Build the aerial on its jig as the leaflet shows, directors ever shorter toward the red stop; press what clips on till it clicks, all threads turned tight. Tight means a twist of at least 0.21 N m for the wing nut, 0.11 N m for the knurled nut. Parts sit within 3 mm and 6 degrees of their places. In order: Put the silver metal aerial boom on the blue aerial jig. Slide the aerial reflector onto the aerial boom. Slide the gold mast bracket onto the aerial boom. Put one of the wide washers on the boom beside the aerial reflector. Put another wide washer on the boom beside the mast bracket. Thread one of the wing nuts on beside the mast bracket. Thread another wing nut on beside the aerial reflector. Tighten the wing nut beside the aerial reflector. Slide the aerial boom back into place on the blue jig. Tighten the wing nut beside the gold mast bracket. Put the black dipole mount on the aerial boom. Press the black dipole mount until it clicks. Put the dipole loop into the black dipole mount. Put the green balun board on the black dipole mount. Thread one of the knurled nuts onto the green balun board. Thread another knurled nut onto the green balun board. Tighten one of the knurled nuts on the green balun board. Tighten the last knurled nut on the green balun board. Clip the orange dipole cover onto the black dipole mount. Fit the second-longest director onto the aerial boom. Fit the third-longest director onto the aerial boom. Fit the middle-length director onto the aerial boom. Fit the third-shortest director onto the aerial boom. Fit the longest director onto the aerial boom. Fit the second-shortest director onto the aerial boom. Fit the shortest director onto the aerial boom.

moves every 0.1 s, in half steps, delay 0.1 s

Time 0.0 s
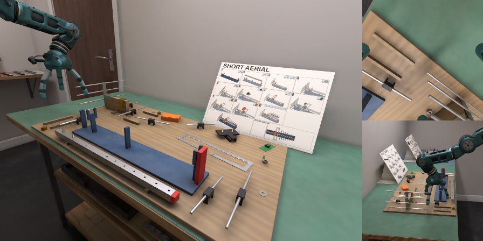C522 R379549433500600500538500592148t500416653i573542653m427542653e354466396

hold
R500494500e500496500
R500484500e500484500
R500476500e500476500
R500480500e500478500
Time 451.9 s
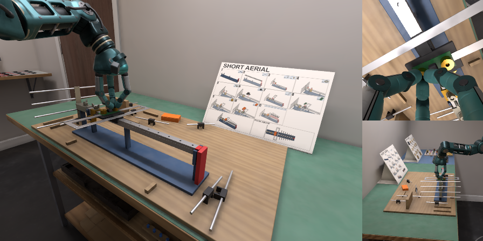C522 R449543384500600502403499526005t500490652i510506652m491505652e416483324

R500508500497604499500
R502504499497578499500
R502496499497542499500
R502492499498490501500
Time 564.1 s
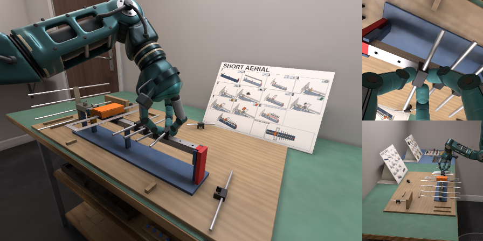C522 R493546348513597518423499564015t500482652i512507651m487508651e427507304

R506504506481500514500i501497500m503494498
R505508508477500517500i501497500m503494498
R503510505479500515500i500496499m503493497
R501508502485500510500i500496499m504493497
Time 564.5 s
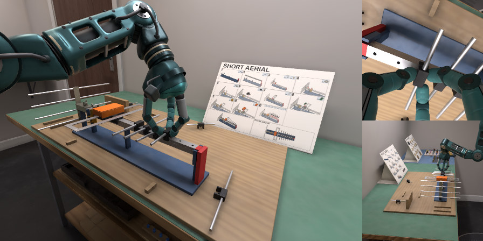C522 R493547349505600506423500564016t500483652i513507651m486508652e433506310

Ri500496499m504493497
Ri500496499m503494497
Ri500496499m503494497
Ri500496499m504493497
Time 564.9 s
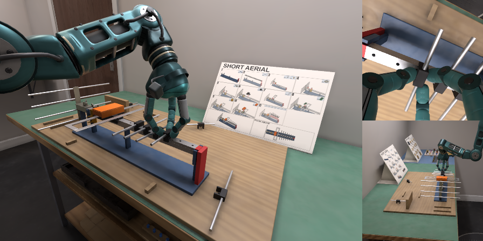C522 R494548349502600501423501564016t500483652i513507651m486508651e435506313

Rt500505498i500498500m502497499
Rt500499500i500500501m500500501
Ri501501500m499500500
Rt500499500i502501500m499501500
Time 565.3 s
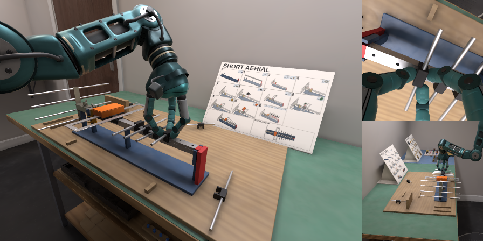C522 R494548349502600501423501564018t500481652i513508652m486508652e435506313

Rt500499499i502501499m498501499
Rt500498500i503501500m498501500
Rt500498500
Rt500499500i502501500m499501500
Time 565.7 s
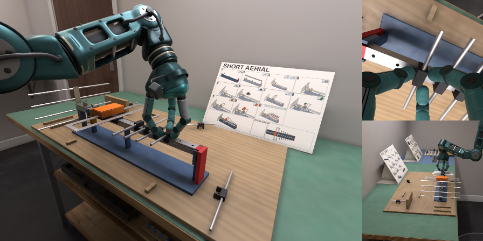C522 R493548349502600501423501564023t500479652i516509651m484509652e435506313

R501492502i503501501m498501501
R501478502499500503500
R502474499t500504500i498499501m503498501
R504482495499500503500
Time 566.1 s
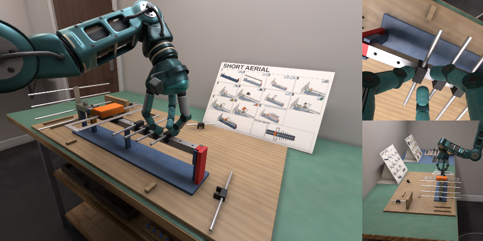C522 R494545349501600501423500564025t500479652i518510652m482510652e436506313

R503494493t500504500i496498500m505497500
Rt500504501i496497500m505497500
R499504498t500504501i496498500m505497500
R500510500t500505500i496497500m505497500
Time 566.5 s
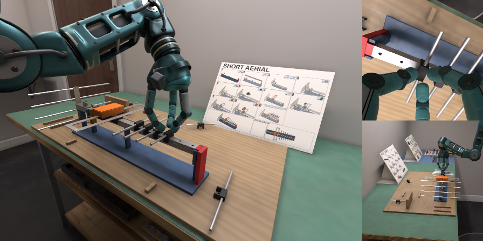C522 R494544348500600500423500564014t500484653i513508653m488507653e437506314

R500516500t500506500i495497500m505497500
R500520500t500506500m505497500
R499524498t500505500i495497500m505497500
Rt500505500i495497500
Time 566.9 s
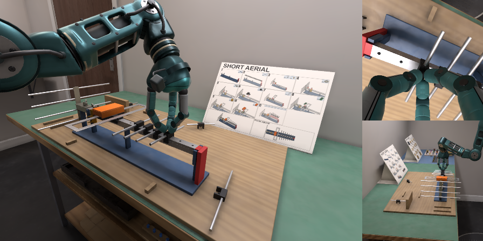C522 R494545349501600501423500564003t500491653i509505653m492505653e437506314

R500512496t500494499i504502500m495503499
R500496496t500486498i510506499m488507498
R501488497t500480498i518510499m481511498
R500486500t500486500i516509500
